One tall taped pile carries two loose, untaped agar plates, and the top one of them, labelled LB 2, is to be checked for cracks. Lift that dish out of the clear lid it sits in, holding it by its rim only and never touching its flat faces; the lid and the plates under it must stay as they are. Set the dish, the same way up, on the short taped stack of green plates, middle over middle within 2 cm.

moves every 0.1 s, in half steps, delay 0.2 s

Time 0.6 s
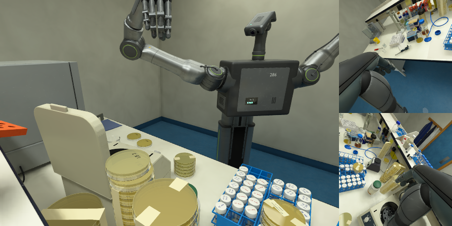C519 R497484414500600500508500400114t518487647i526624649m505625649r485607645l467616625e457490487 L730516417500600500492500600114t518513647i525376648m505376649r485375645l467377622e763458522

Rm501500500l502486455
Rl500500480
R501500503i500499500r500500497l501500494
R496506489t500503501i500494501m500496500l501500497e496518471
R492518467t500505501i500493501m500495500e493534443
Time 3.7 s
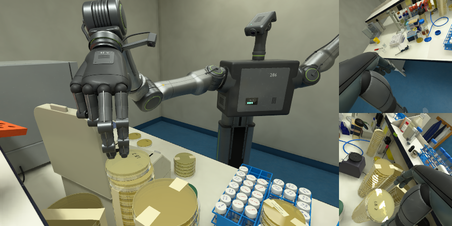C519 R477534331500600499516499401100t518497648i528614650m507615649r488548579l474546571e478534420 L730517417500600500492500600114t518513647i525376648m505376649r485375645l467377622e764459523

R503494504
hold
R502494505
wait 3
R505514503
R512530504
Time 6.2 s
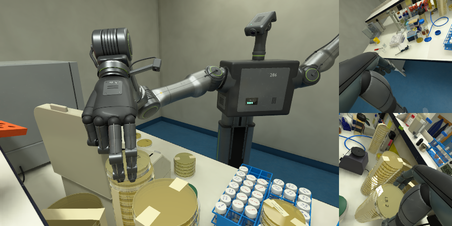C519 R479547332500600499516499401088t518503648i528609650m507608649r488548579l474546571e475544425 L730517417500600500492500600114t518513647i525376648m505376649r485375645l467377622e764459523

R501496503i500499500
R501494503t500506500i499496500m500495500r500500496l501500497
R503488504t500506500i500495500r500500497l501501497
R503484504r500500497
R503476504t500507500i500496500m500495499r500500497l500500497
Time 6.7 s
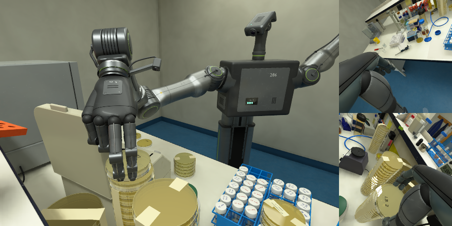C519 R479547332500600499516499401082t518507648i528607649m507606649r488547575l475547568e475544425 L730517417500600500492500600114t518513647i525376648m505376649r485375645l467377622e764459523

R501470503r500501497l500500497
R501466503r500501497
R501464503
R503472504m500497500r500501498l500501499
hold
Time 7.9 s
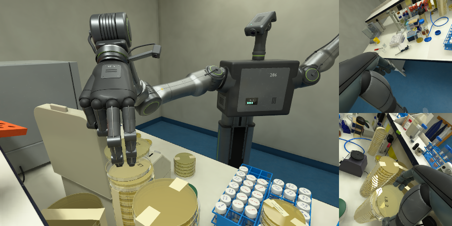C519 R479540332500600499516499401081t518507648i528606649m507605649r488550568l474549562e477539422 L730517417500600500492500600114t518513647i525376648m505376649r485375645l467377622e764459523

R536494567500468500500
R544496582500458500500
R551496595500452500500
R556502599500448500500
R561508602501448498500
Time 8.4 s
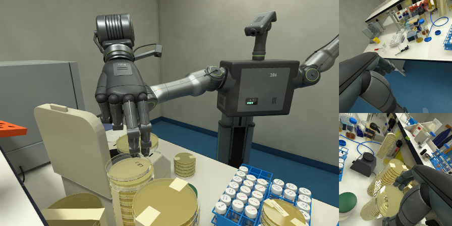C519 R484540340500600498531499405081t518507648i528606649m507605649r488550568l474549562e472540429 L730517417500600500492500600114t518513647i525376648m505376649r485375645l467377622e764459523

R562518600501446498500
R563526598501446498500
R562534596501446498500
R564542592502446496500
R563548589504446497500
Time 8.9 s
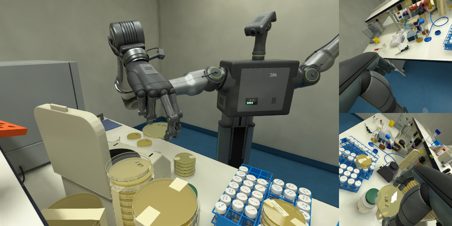C519 R496542359500600498562499422081t518507648i528606649m507605649r488550568l474549562e462540442 L730517417500600500492500600114t518513647i525376648m505376649r485375645l467377622e763459522

R562554587504446497500
R559556588503446499500
R557556588501446498500
R553554591501446498500
R549552594501446498500
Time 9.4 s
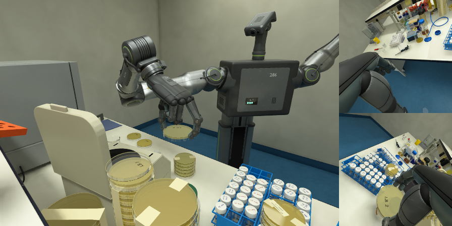C519 R508552376500600499586499449081t518507648i528606649m507605649r488550568l474549562e457541453 L730517417500600500492500600114t518513647i525376648m505376649r485375645l467377622e763459522

R546550596501448498500
R544550600501446498500
R540548598501448498500
R539546597501448498500
R532540588503454499500
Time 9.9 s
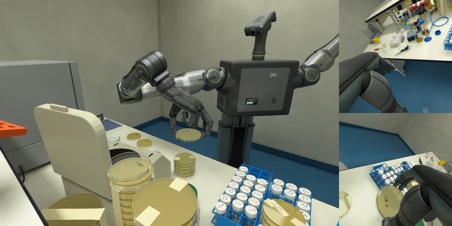C519 R517563394501600499599499483081t518507648i528606649m507605649r488550568l474549562e454542462 L730517417500600500492500600114t518513647i525376648m505376649r485375645l467377622e763459522

R527534576503460499500
R521524557502470501500
R512514535
R506504519500492500500
hold
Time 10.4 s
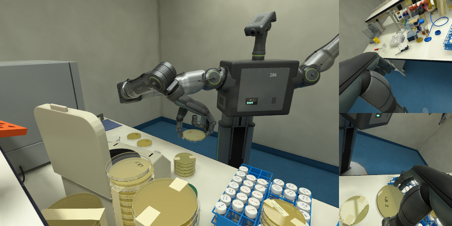C519 R524571410501600500599499513081t518507648i528606649m507605649r488550568l474549562e453543467 L730517417500600500492500600114t518513647i525376648m505376649r485375645l467377622e763459522

R500498504501500498500t499507500i499497500m501496500
hold
hold
R493516514
R487536527500498500500
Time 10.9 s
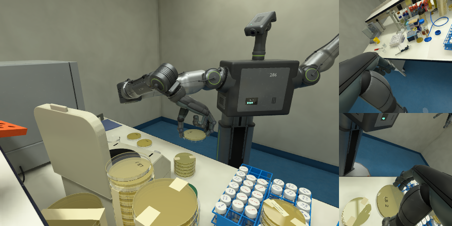C519 R524571412501600500599499517081t518507648i528606649m508605649r488550568l474549562e453543467 L730517417500600500492500600114t518513647i525376648m505376649r485375645l467377622e763459522

R479558543500496500500
R472574551
R469586554499494502500
R470592552
R476592544499494502500
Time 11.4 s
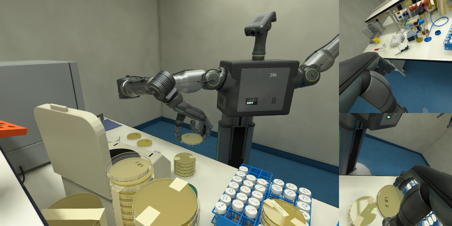C519 R522579417502600501598498518081t518507648i528606649m508605649r488550568l474549562e450538476 L730517417500600500492500600114t518513647i525376648m505376649r485375645l467377622e763459522

R482586531t501507500
R490572520500496500500
R496558512
R498542508
R500526504
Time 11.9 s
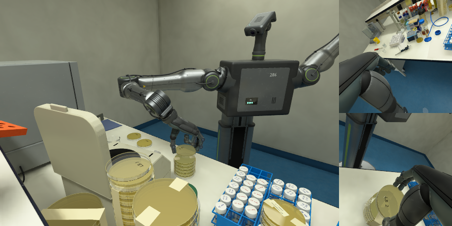C519 R517597424501600500598499521081t518507648i528606649m508605649r488550568l474549562e449540485 L730517417500600500492500600114t518513647i525376648m505376649r485375645l467377622e763459522

R501512503
hold
hold
hold
Rt501506501m500497500
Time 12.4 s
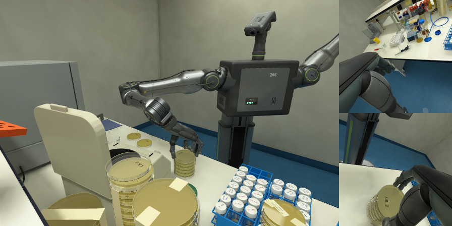C519 R517602425501600500598499522081t518506648i528606649m508605649r488550568l474549562e449548486 L730517417500600500492500600114t518513647i525376648m505376649r485375645l467377622e763459522

Rt500502500i500499500m500499500
Rt500499500i500501500m500501500
hold
Rt500499500i500501500m500501500
Rt500499500i500501500m500501500
Rt500497500i500503500m500503500
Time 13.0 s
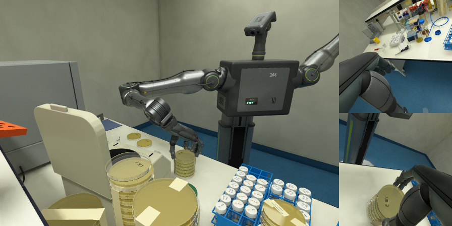C519 R517603425501600500598499522084t518505648i528607649m508606649r488550568l474549562e450548486 L730517417500600500492500600114t518513647i525376648m505376649r485375645l467377622e763459522

R501498503t500494500i500506500m500507500r500499502l500499502
Rt500493500i500507500m500507500r500500504
Ri500504500r500499505l501497504
Rt500498500r500499503l501498504
Rr500500502l501498504
R501496503m499500500r500500502l501499503
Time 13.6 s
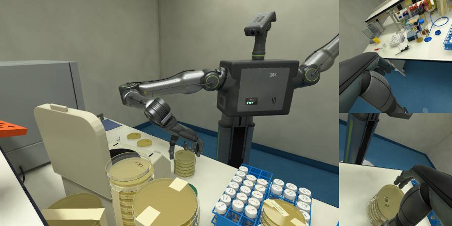C519 R517603425501600500598499522099t518497648i528614649m508614649r488550572l474547565e450548486 L730517417500600500492500600114t518513647i525376648m505376649r485375645l467377622e763459522

R501488503r500500502l501500502
R501474503r500500502l501500502
R501450503498498499500r500500502
R503428499498496499500r500500502
R506410492500492500500l500501501
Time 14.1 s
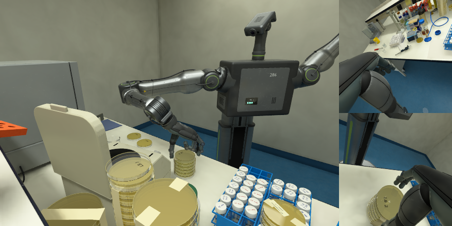C519 R517601425501600500598499522099t518497648i528614649m507614649r488549575l475546569e449547486 L730517417500600500492500600114t518513647i525376648m505376649r485375645l467377622e763459522

R512402484500492500500r500499502l500501501
R515398478500490500500
R516404477500492500500
R512428484
R508460493500496500500
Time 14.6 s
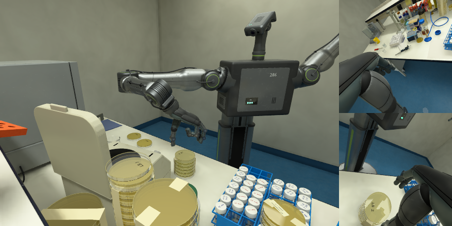C519 R518583422501600500596499527099t518497648i528614649m507614649r488548578l475546571e449532481 L730517417500600500492500600114t518513647i525376648m505376649r485375645l467377622e763459522

hold
R501496503
hold
hold
hold
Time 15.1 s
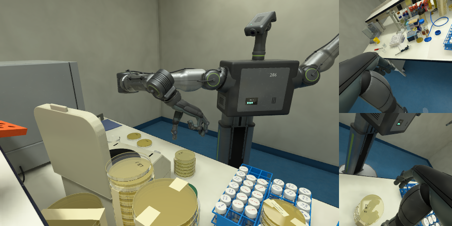C519 R520577420501600500596499529099t518497648i528614649m507614649r488548578l475546571e450533477 L730517417500600500492500600114t518513647i525376648m505376649r485375645l467377622e763459522

hold
hold
hold
hold
hold
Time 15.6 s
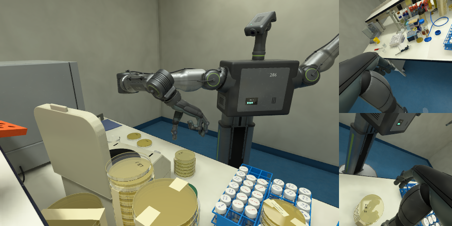C519 R520577420501600500596499529099t518497648i528614649m507614649r488548578l475546571e450533477 L730517417500600500492500600114t518513647i525376648m505376649r485375645l467377622e763459522

hold
hold
hold
hold
hold
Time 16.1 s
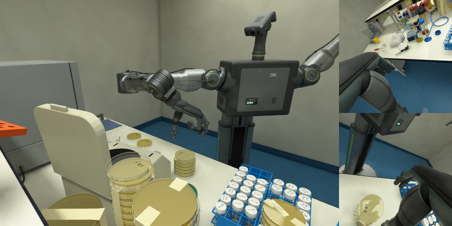C519 R520577420501600500596499529099t518497648i528614649m507614649r488548578l475546571e450533477 L730517417500600500492500600114t518513647i525376648m505376649r485375645l467377622e763459522

done
